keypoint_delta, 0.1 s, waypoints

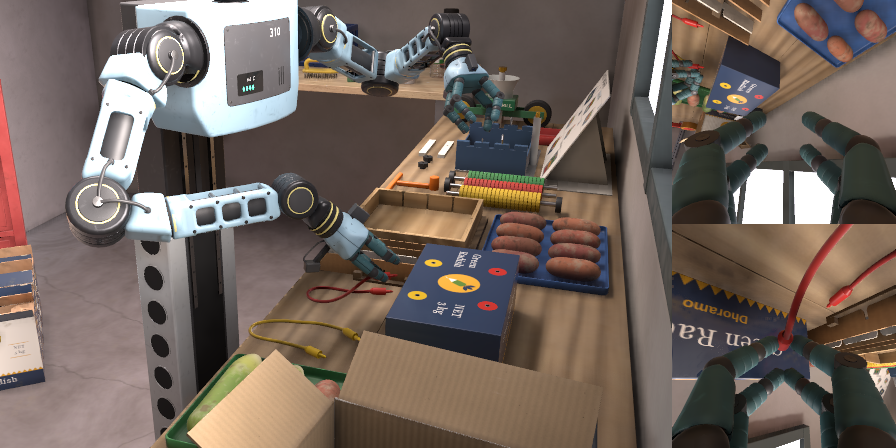R 90 539 1171, 71 67 22, -30 1 95, 9, tips 18 -12 131, 19 13 131, -19 6 130, -19 -6 130. L 280 330 1392, 21 71 -67, 95 0 30, 32, tips 19 24 131, 19 -24 131, -19 -24 131, -19 24 131. Base. Camera 635, 0 37 93, 100 0 0

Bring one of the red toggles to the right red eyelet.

R495396521499501505505500489t500511496i500483493m500488494r500512494 L501500500496501499504501502t500500500i500500501m500500501r500500501 B501501500
